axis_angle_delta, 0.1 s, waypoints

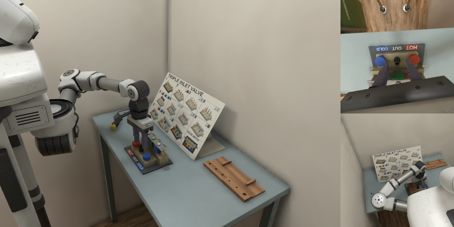R 534 11 78, 0 0 -100, -17 98 0, 45. Base. Camera 208 -750 646, 46 75 -47, 86 -51 1

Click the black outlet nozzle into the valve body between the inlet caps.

position: 0.0 0.0 5.7; rotation: -0.64 0.53 -0.56 0.4
base: -0.1 0.1 0.0
